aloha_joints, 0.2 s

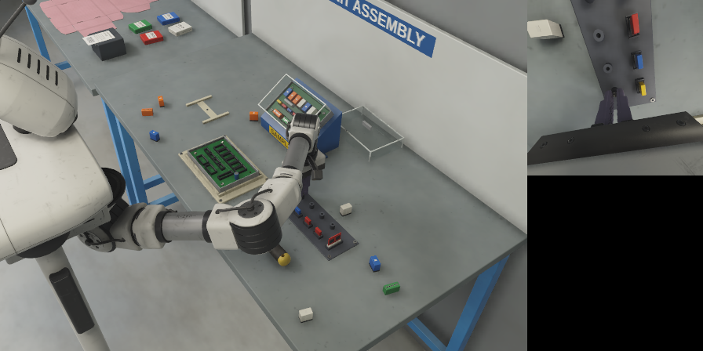R joints 54 104 -92 98 -76 86 134, 760 -44 30, 0 0 -100, -100 1 0, 8. Torso joints 555. Base. Camera 111 -853 1044, 40 62 -68, 83 -55 -1
[0.946, 1.812, -1.609, 1.704, -1.333, 1.501, 2.330, 0.07, 0.555, 0.000, 0.000, 0.000]

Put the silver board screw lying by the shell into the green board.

[0.944, 1.844, -1.576, 1.698, -1.298, 1.530, 2.332, 0.00, 0.555, 0.000, 0.000, 0.000]
